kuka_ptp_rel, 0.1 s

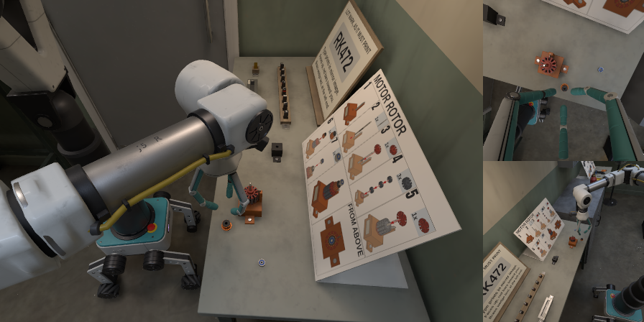R joints 69 69 -78 107 -100 85 -31, 443 -313 99, 1 0 -100, -36 -93 0, 35, tips 0 -24 199, 21 12 199, -21 12 199. Torso joints 443. Base. Camera 463 -639 610, 4 66 -75, 100 -9 -3

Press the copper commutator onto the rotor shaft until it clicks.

PTP_REL {A1 -0.53, A2 -0.31, A3 -0.82, A4 -0.49, A5 -0.59, A6 -1.22, A7 0.04}
GRIP(35.3)
